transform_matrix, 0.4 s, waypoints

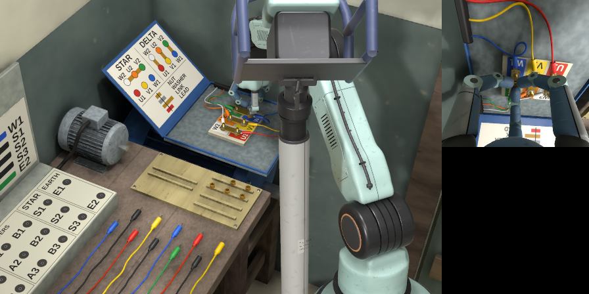R 586 2 45, 0 0 -100, -31 95 0, 7, tips 0 -12 133, 10 6 132, -10 6 132. Base. Camera -847 685 1344, 68 -28 -67, -37 -93 2
matrix: -0.950 -0.313 0.005 0.586 -0.313 0.950 0.004 0.002 -0.005 0.002 -1.000 0.045; gripper: 0.007; thumb: 0.000 -0.012 0.133; index: 0.010 0.006 0.132; middle: -0.010 0.006 0.132
base: 0.000 0.000 0.000

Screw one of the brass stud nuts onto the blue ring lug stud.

matrix: -0.948 -0.317 0.005 0.586 -0.317 0.948 0.004 0.001 -0.006 0.002 -1.000 0.042; gripper: 0.000; thumb: 0.000 -0.006 0.129; index: 0.003 0.002 0.127; middle: -0.004 0.001 0.127
